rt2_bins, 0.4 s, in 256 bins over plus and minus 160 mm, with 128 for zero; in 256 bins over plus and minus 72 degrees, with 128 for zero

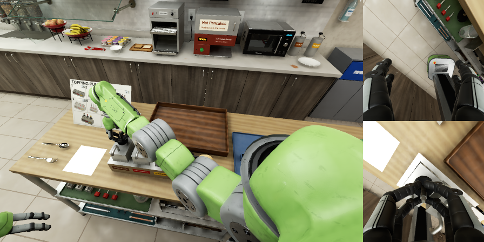R 676 -89 196, -1 0 -100, -5 -100 0, 3, tips 18 -11 144, 18 8 143, -18 8 143, -18 -9 143. L 470 319 189, 0 0 -100, 0 -100 0, 126, tips 18 74 147, 18 -74 147, -18 -74 147, -18 74 147. Base. Head -35 45. Camera 102 -46 800, 58 -41 -71, -57 -82 0

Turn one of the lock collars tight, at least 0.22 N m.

0 128 128 126 128 128 187 226 128 124 131 128 135 132 128 134 131 128 122 132 128 128 128 128 128 128 0 128 128 128 128 128 128 128 128 128 128 128 128 128 128 128 128 128
